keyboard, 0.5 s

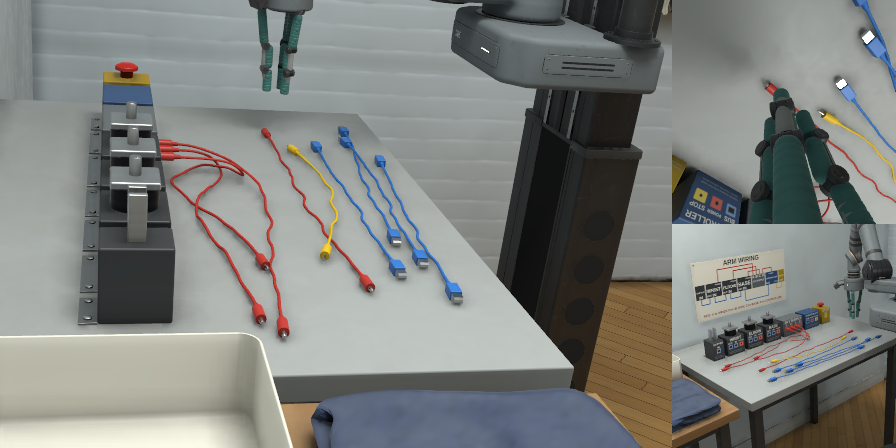R -64 397 1641, 0 100 0, 97 0 25, 23. Base. Camera 495, 4 37 93, 99 -10 0

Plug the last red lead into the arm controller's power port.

> a6 f60 s12 e3 z9
